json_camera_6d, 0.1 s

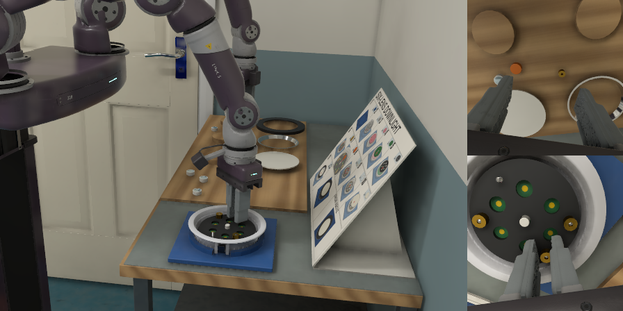R 8 121 1087, -3 93 36, -57 -32 75, 17. L 25 -133 1498, -3 94 35, 45 -30 84, 72. Base. Camera 553, 4 -93 -36
{"right": {"position": [0.008, 0.121, 1.087], "rotation": [-0.818, 0.184, -0.546, -0.575, -0.317, 0.754], "gripper": 0.017}, "left": {"position": [0.025, -0.133, 1.498], "rotation": [-0.893, -0.185, 0.409, 0.448, -0.298, 0.843], "gripper": 0.072}, "base": [0.000, 0.000, 0.000]}

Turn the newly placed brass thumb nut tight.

{"right": {"position": [0.011, 0.122, 1.085], "rotation": [-0.428, 0.313, -0.848, -0.903, -0.189, 0.386], "gripper": 0.017}, "left": {"position": [0.025, -0.133, 1.498], "rotation": [-0.893, -0.185, 0.409, 0.448, -0.300, 0.842], "gripper": 0.072}, "base": [0.000, 0.000, 0.000]}
